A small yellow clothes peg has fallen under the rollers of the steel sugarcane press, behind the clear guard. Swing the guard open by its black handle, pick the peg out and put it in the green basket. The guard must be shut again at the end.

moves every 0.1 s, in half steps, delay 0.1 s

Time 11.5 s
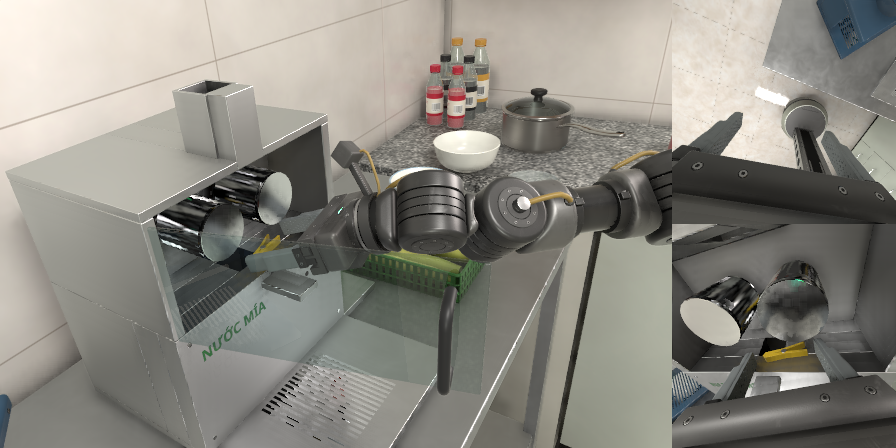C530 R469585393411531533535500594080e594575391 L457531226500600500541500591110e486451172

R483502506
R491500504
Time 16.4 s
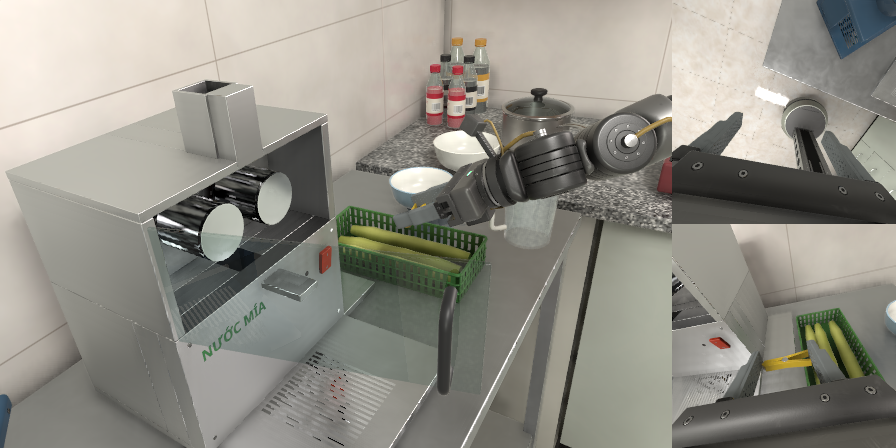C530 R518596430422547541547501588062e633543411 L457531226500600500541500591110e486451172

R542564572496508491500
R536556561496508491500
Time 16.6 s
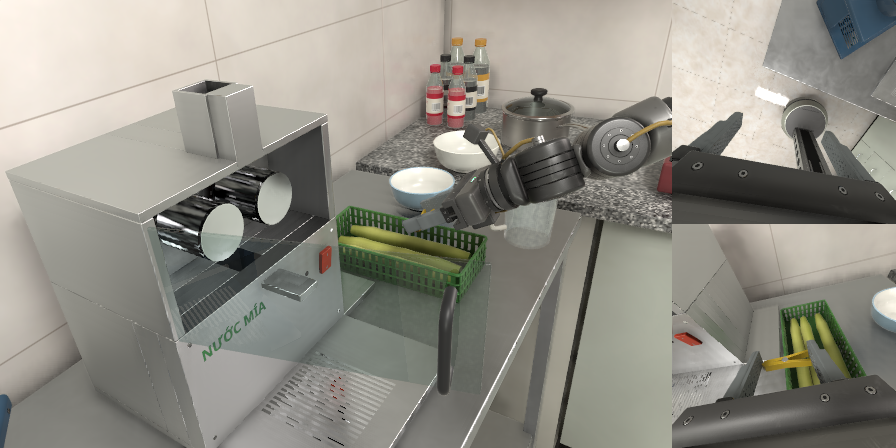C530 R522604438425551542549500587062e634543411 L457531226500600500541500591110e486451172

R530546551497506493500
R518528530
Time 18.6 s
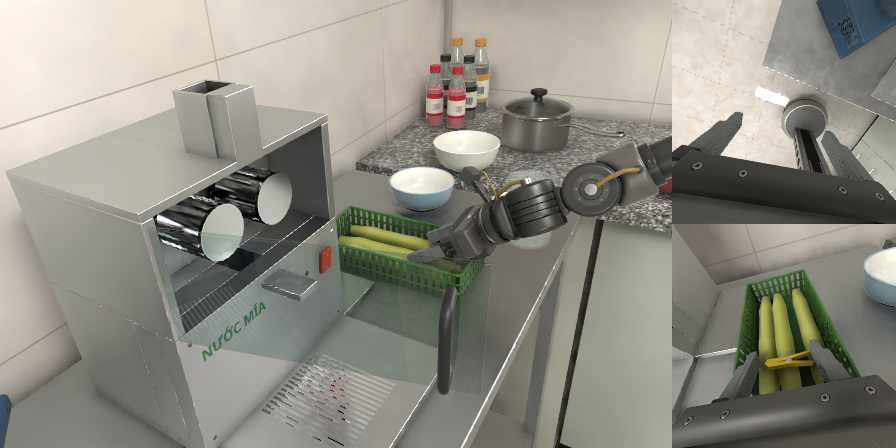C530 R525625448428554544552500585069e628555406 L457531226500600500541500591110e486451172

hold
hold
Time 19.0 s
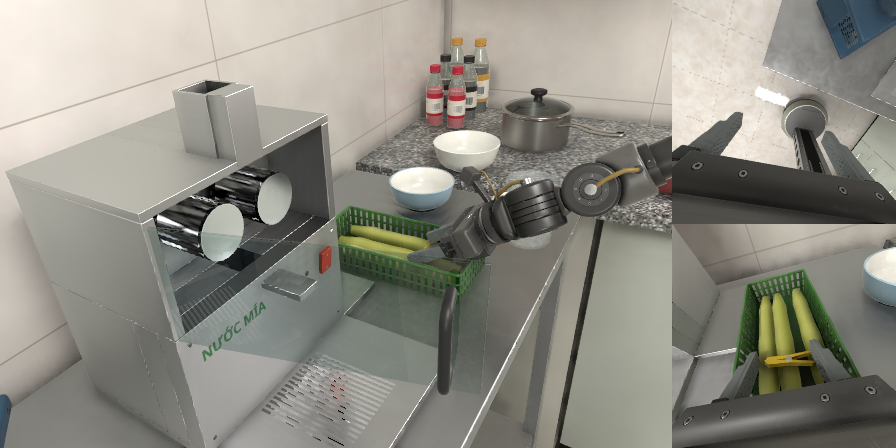C530 R525625448428554544552500585069e628555406 L457531226500600500541500591110e486451172

hold
hold
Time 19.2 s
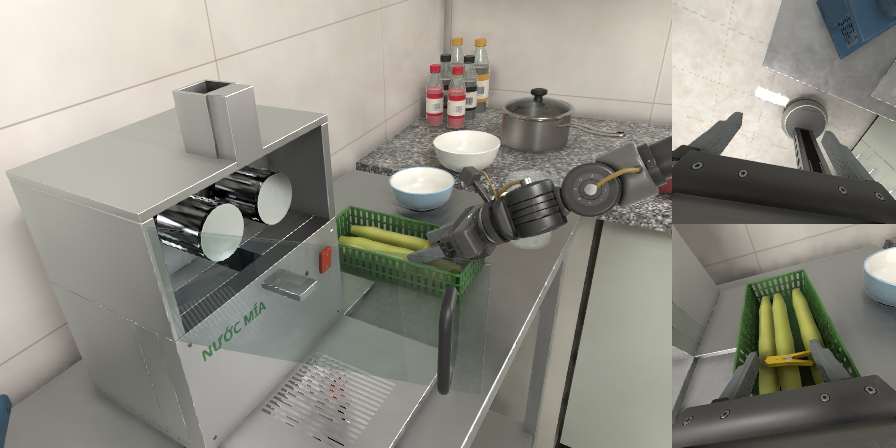C530 R525625448428554544552500585069e628555406 L457531226500600500541500591110e486451172

hold
hold
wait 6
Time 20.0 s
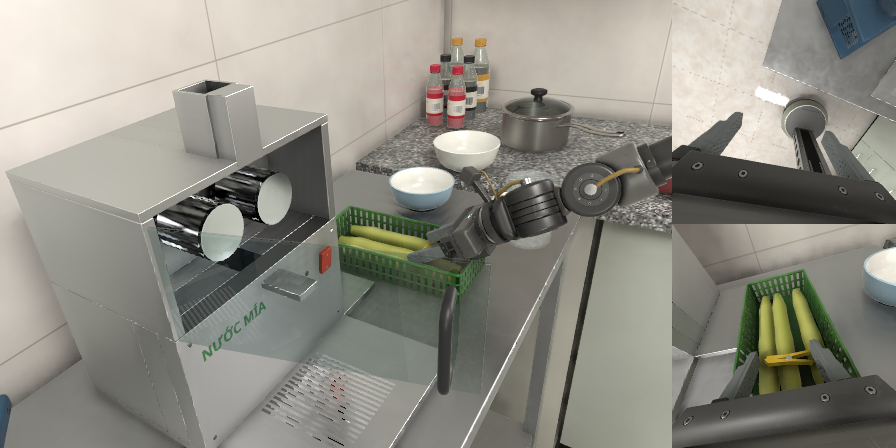C530 R525625448428554544552500585069e628555406 L457531226500600500541500591110e486451172

hold
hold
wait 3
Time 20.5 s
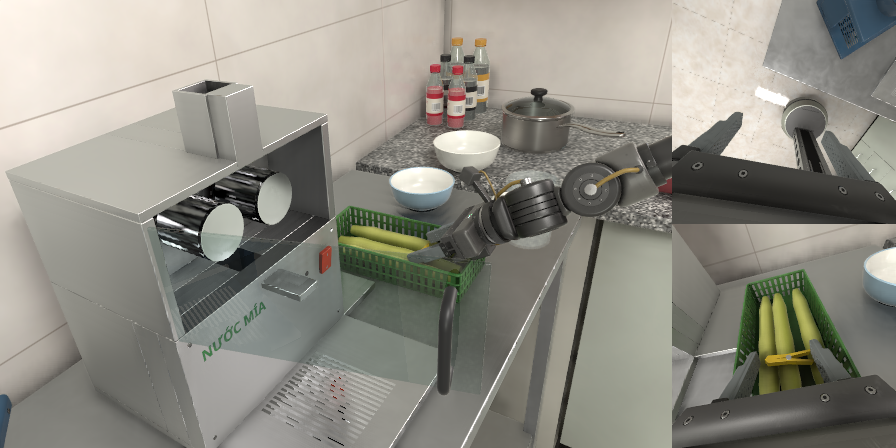C530 R525625448428554544552500585069e628555406 L457531226500600500541500591110e486451172

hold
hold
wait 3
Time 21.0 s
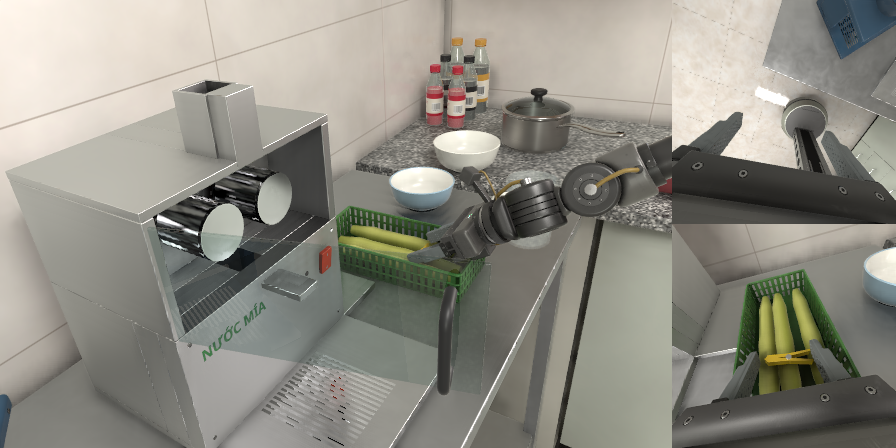C530 R525625448428554544552500585069e628555406 L457531226500600500541500591110e486451172

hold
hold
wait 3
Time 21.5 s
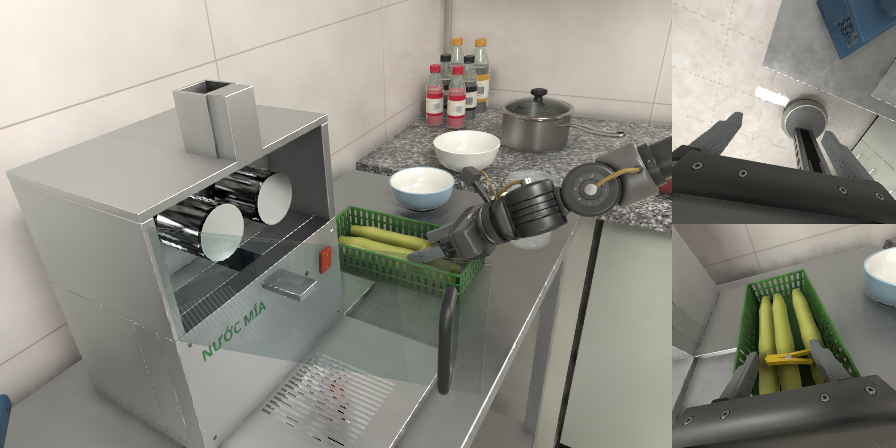C530 R525625448428554544552500585069e628555406 L457531226500600500541500591110e486451172

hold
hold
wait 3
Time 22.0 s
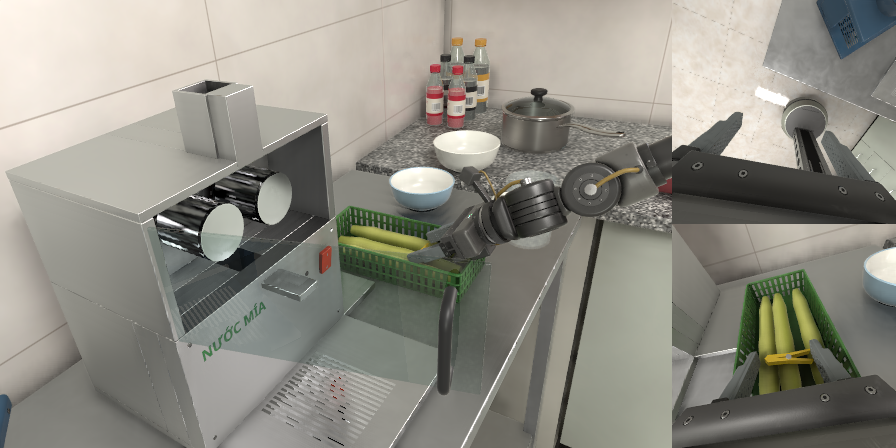C530 R525625448428554544552500585069e628555406 L457531226500600500541500591110e486451172

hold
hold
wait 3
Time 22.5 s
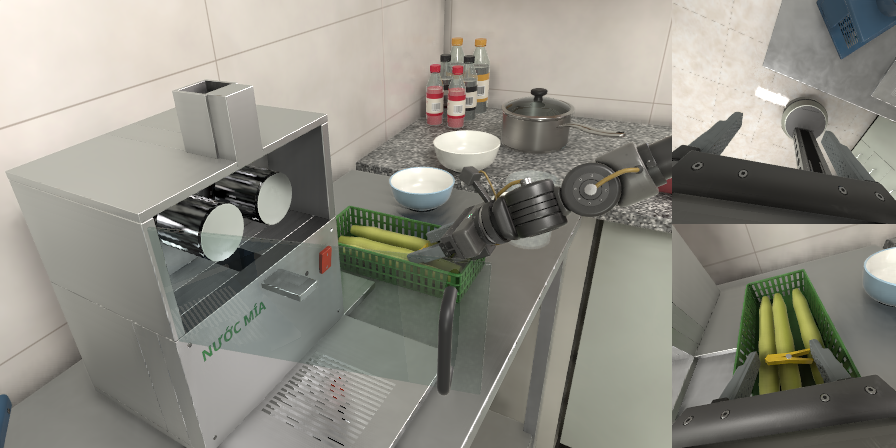C530 R525625448428554544552500585069e628555406 L457531226500600500541500591110e486451172

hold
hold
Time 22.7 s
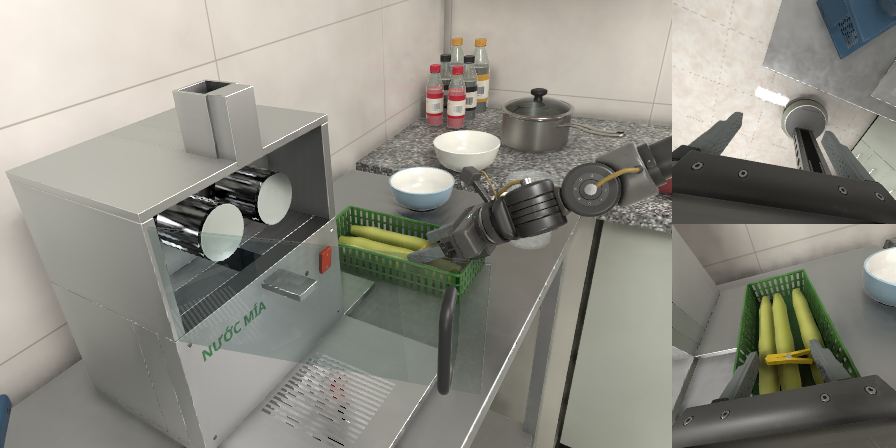C530 R525625448428554544552500585069e628555406 L457531226500600500541500591110e486451172

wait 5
R507478495
R514454491
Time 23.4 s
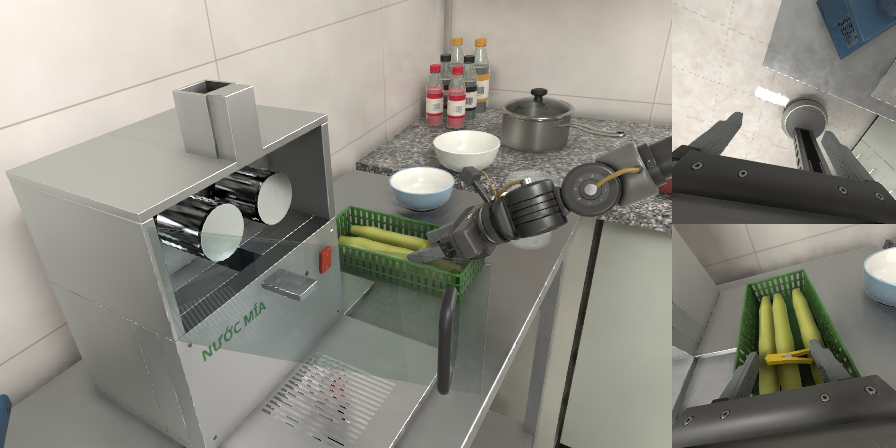C530 R525624448428554544552500585069e628555406 L457531226500600500541500591110e486451172

R516436481e529446521
R518432468501500502460e529440521
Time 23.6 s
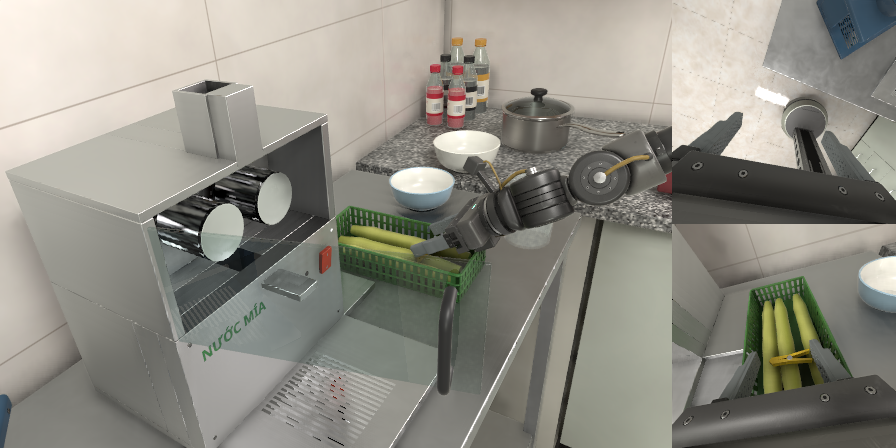C530 R526619447428554544552500585069e631551408 L457531226500600500541500591110e486451172

R513438446504500505460
R507450424505498509460
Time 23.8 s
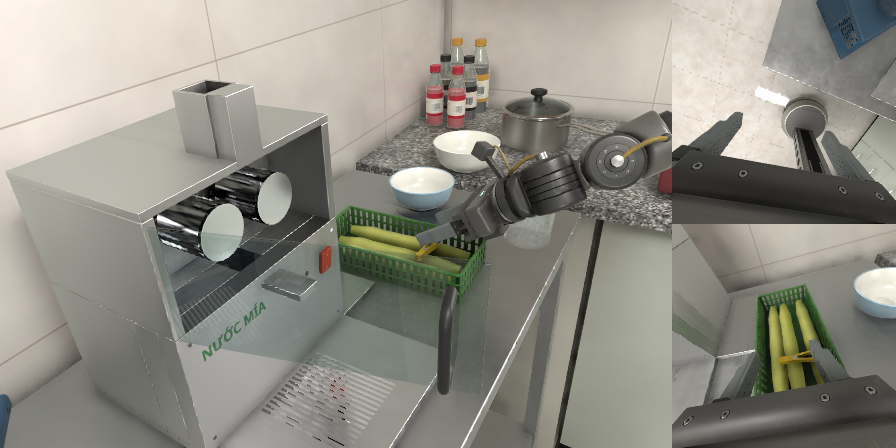C530 R528611443428553544552500585061e634545410 L457531226500600500541500591110e486450172

R503460407507498512469
R500464399508498514500
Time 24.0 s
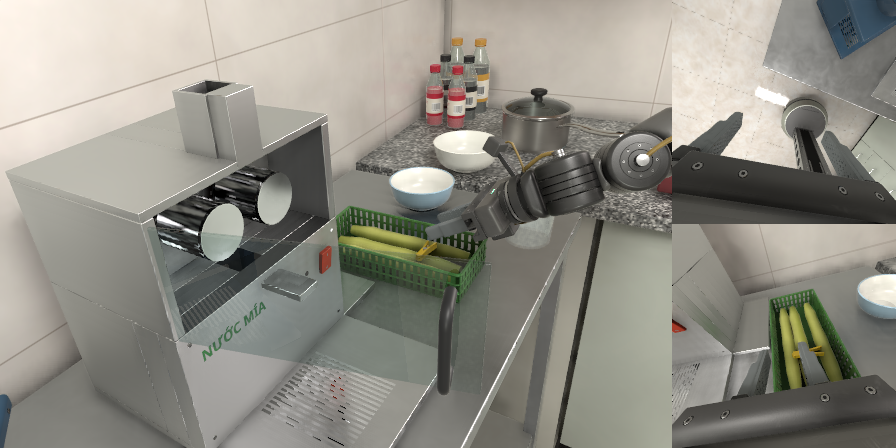C530 R529606434426550545551500586032e637542410 L457531226500600500541500591110e486450172

R500466393508496514500
R498466394508496514500
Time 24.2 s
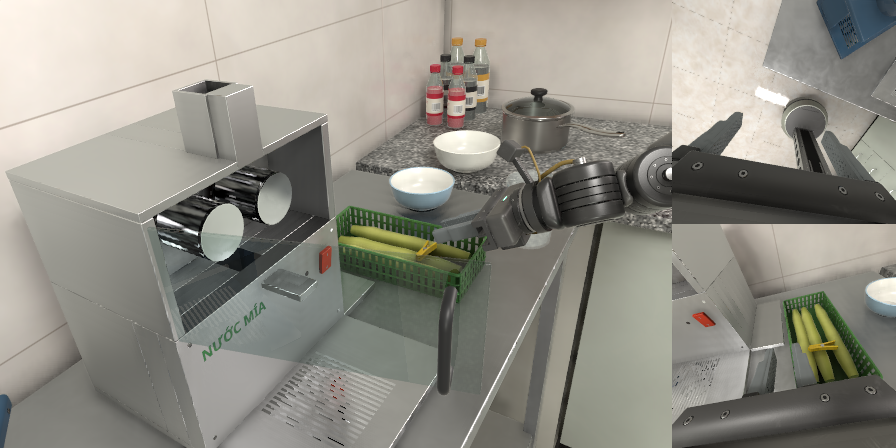C530 R529602423423545545551500586023e640544408 L457531226500600500541500591110e486451172

R498466394508498514500
R500466393508498514500
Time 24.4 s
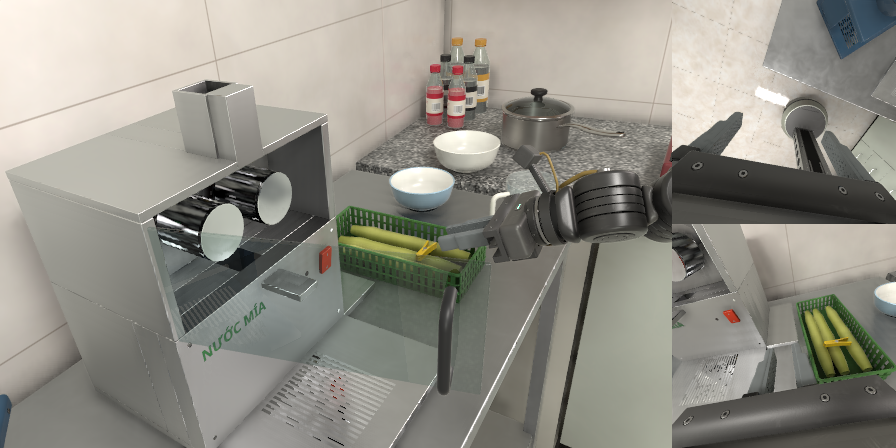C530 R529599411420540545549501587023e642550404 L457531226500600500541500591110e486450172

R500466393509498514500
R500466393510498515500
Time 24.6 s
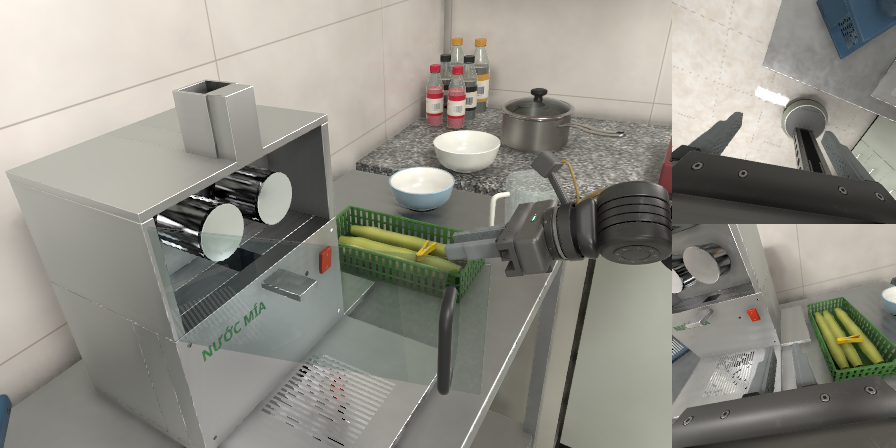C530 R530595400418535545549501587023e643558398 L457531226500600500541500591110e486450172

R499466391508498516500e504596392
R499466391508498516500
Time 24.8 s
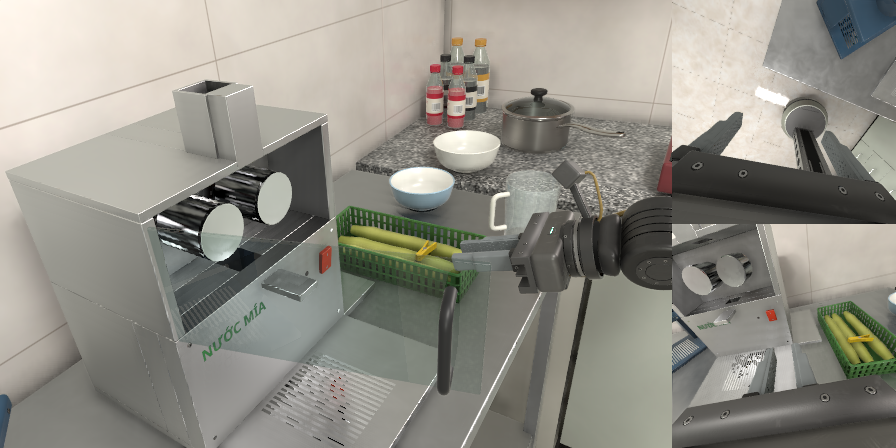C530 R530591389416529546548501588023e645569387 L457531226500600500541500591110e486450172

R500466393509498514500
R500466393509498514500
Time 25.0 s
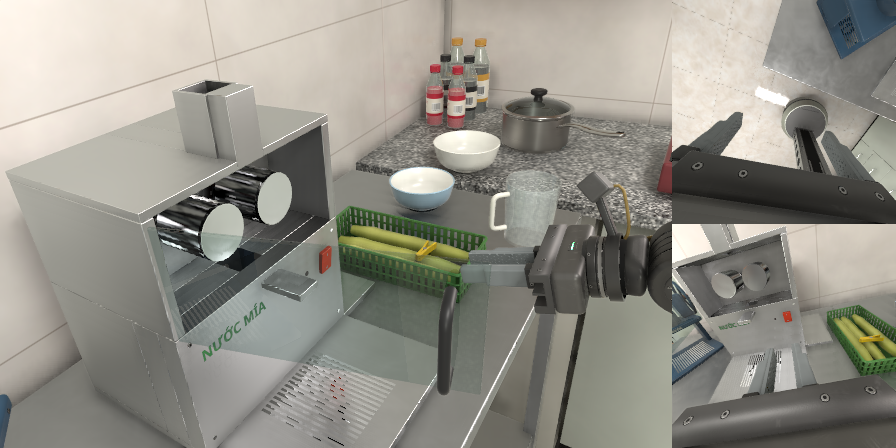C530 R530588378414524546547501588023e645578375 L457531226500600500541500591110e486451172

R502464392508498514500
R502464392508498514500
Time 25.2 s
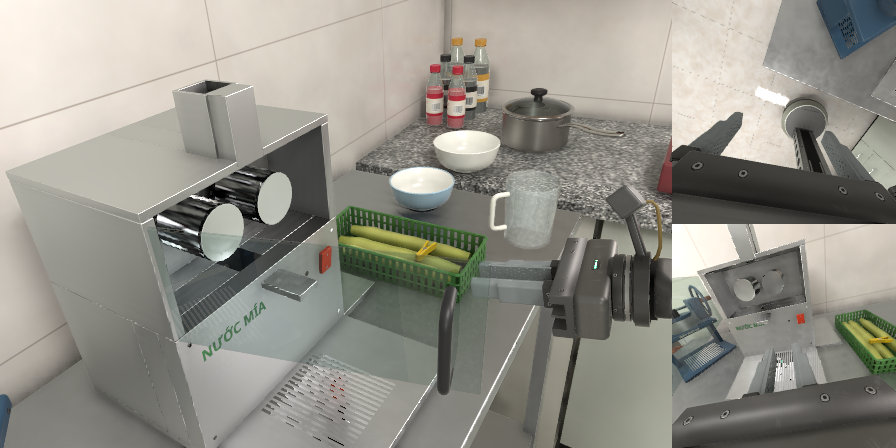C530 R530584366413518546546500589023e646585361 L457531226500600500541500591110e486451172

R501464390508498516500
R500466393508498514500e505512395
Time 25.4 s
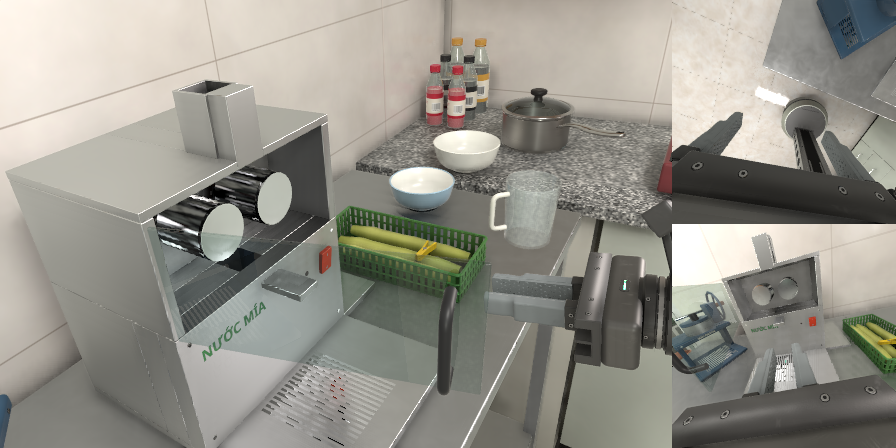C530 R531580355412513546546500589023e646589347 L457531226500600500541500591110e486451172

R499466396508496514500e503504407
R494470400507496512500e499502413
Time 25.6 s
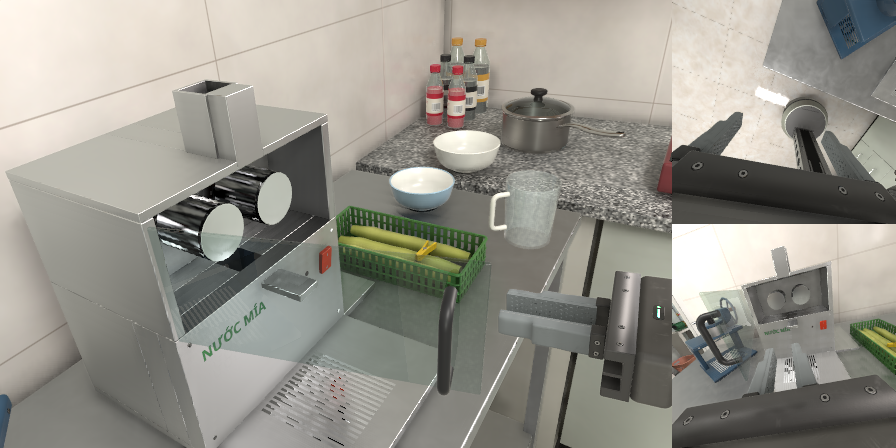C530 R531576343411507545545500589023e647591335 L457531226500600500541500591110e486451172

R487480409505498509500e489502416
R476486419e476502426
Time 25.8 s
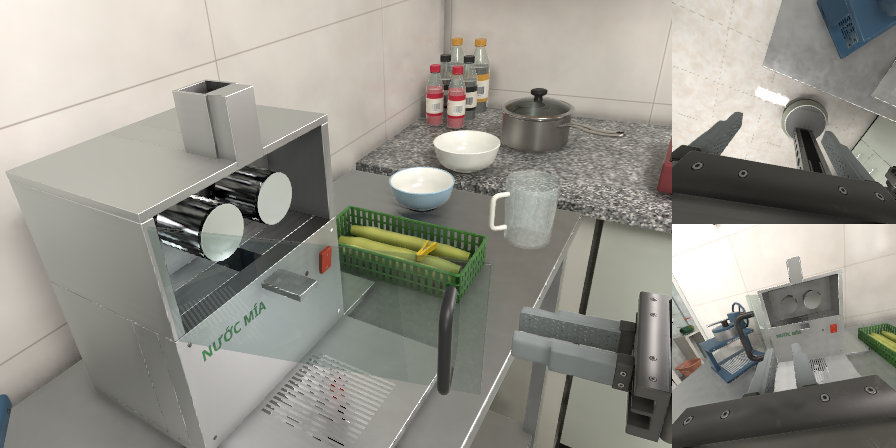C530 R530573333411502545545500590023e647591325 L457531226500600500541500591110e486451172

R466494440501498504500e466506445
R459498464e460510464
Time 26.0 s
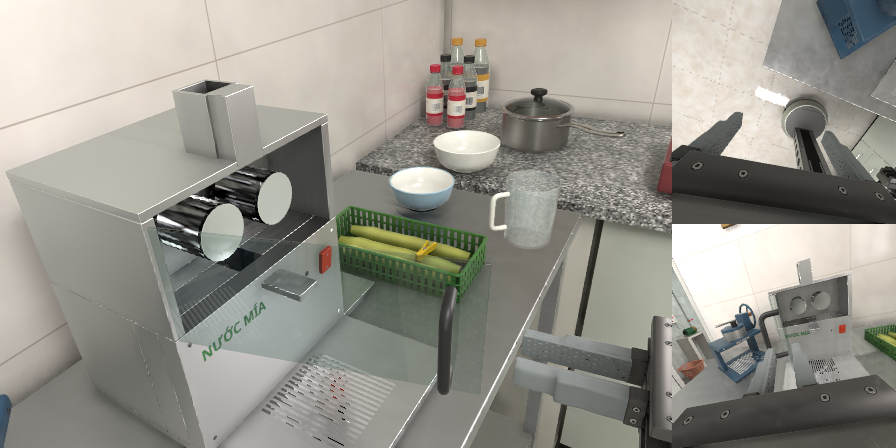C530 R528572325410501545545500590023e645591317 L457531226500600500541500591110e486451172

R456502491e455514483
R457500510e452516499
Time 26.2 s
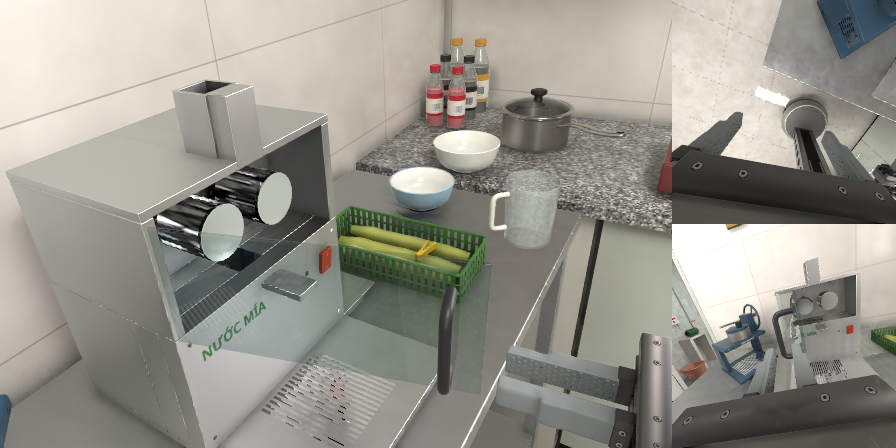C530 R523572321410500544544500590023e641592312 L457531226500600500541500591110e486451172

R458500520e452516510
R459500522e453514512
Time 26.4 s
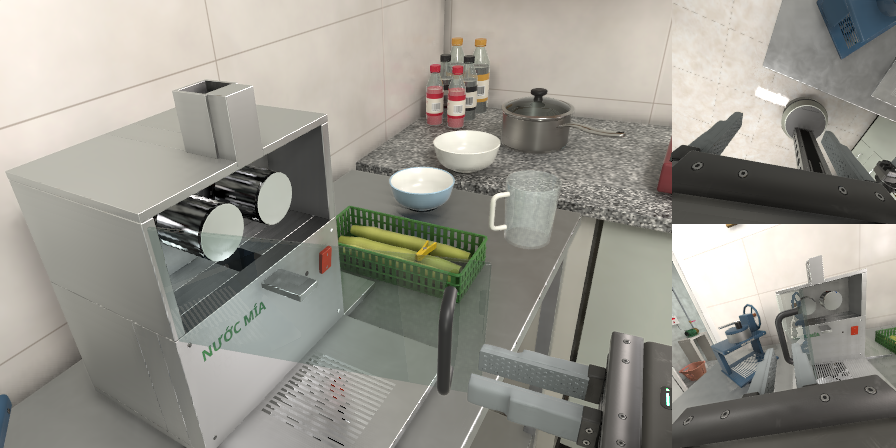C530 R518572323410500544544500590023e636594312 L457531226500600500541500591110e486451172

R465500520e459512511
R472500515e469508508
